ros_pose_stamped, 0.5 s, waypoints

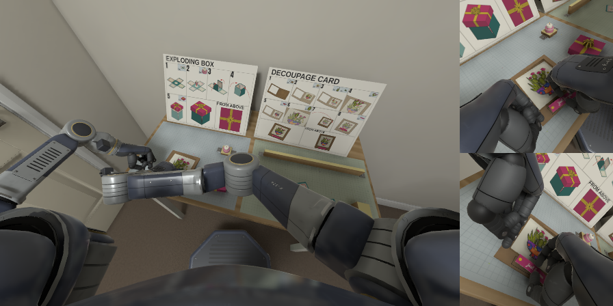R 353 244 18, 0 0 -100, 94 -34 0, 3, tips 18 33 106, 18 58 108, 7 45 65, -10 42 58, -22 41 52. L 380 312 46, -46 -23 -86, -73 64 22, 0, tips 21 -44 80, 17 -47 124, 6 -44 74, -10 -40 66, -22 -38 60. Base. Head 0 56. Camera 104 3 581, 56 0 -83, 0 -100 0
right_pose: {position: {x: 0.3529, y: 0.2437, z: 0.0182}, orientation: {x: 0.819, y: 0.574, z: -0.003, w: 0.000}}
right_gripper: {position: 0.0030}
right_thumb: {thumb_x: 0.0177, thumb_y: 0.0334, thumb_z: 0.1064}
right_index: {index_x: 0.0183, index_y: 0.0581, index_z: 0.1076}
right_middle: {middle_x: 0.0066, middle_y: 0.0447, middle_z: 0.0647}
right_ring: {ring_x: -0.0104, ring_y: 0.0417, ring_z: 0.0578}
right_little: {little_x: -0.0217, little_y: 0.0410, little_z: 0.0525}
left_pose: {position: {x: 0.3801, y: 0.3124, z: 0.0460}, orientation: {x: 0.422, y: -0.867, z: 0.002, w: 0.264}}
left_gripper: {position: 0.0000}
left_thumb: {thumb_x: 0.0212, thumb_y: -0.0442, thumb_z: 0.0803}
left_index: {index_x: 0.0173, index_y: -0.0469, index_z: 0.1242}
left_middle: {middle_x: 0.0061, middle_y: -0.0436, middle_z: 0.0741}
left_ring: {ring_x: -0.0098, ring_y: -0.0403, ring_z: 0.0662}
left_little: {little_x: -0.0223, little_y: -0.0383, little_z: 0.0603}
base: {forward: 0.0000, left: 0.0000, turn_left: 0.000}
head: {pan: 0.000, tilt: 0.977}

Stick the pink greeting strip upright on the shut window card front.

right_pose: {position: {x: 0.3545, y: 0.2417, z: 0.0166}, orientation: {x: 0.818, y: 0.575, z: -0.002, w: 0.001}}
right_gripper: {position: 0.0000}
right_thumb: {thumb_x: 0.0176, thumb_y: 0.0361, thumb_z: 0.1045}
right_index: {index_x: 0.0186, index_y: 0.0543, index_z: 0.1057}
right_middle: {middle_x: 0.0066, middle_y: 0.0448, middle_z: 0.0647}
right_ring: {ring_x: -0.0106, ring_y: 0.0418, ring_z: 0.0577}
right_little: {little_x: -0.0212, little_y: 0.0406, little_z: 0.0527}
left_pose: {position: {x: 0.3810, y: 0.3117, z: 0.0461}, orientation: {x: 0.423, y: -0.867, z: 0.001, w: 0.263}}
left_thumb: {thumb_x: 0.0208, thumb_y: -0.0438, thumb_z: 0.0805}
left_index: {index_x: 0.0169, index_y: -0.0485, index_z: 0.1250}
left_middle: {middle_x: 0.0061, middle_y: -0.0437, middle_z: 0.0740}
left_ring: {ring_x: -0.0098, ring_y: -0.0398, ring_z: 0.0662}
left_little: {little_x: -0.0222, little_y: -0.0383, little_z: 0.0602}
base: {forward: 0.0000, left: 0.0002, turn_left: 0.000}
